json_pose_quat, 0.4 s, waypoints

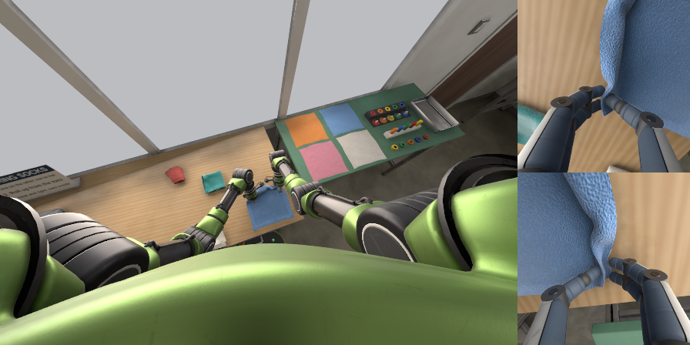R 434 -151 817, -4 -1 -100, 99 14 -4, 12, tips 0 -14 145, 12 16 147, -12 15 147. L 379 18 860, 17 4 -98, -88 -44 -17, 0, tips 0 11 145, 12 -7 147, -12 -6 147. Base. Head -5 66. Camera 93 -5 1821, 40 -4 -91, -9 -100 0
{"right": {"position": [0.434, -0.151, 0.817], "rotation": [0.013, -0.656, -0.755, 0.017], "gripper": 0.012, "thumb": [0.000, -0.014, 0.145], "index": [0.012, 0.016, 0.147], "middle": [-0.012, 0.015, 0.147]}, "left": {"position": [0.379, 0.018, 0.860], "rotation": [0.062, -0.848, 0.523, -0.062], "gripper": 0.000, "thumb": [0.000, 0.011, 0.145], "index": [0.012, -0.007, 0.147], "middle": [-0.012, -0.006, 0.147]}, "base": [0.000, 0.000, 0.000], "head": [-0.087, 1.150]}

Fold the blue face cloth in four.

{"right": {"position": [0.431, -0.152, 0.816], "gripper": 0.000, "thumb": [0.000, -0.007, 0.145], "index": [0.012, 0.010, 0.147], "middle": [-0.012, 0.007, 0.147]}, "left": {"thumb": [0.000, -0.005, 0.138], "index": [0.012, 0.007, 0.140], "middle": [-0.012, 0.008, 0.140]}, "head": [-0.086, 1.150]}
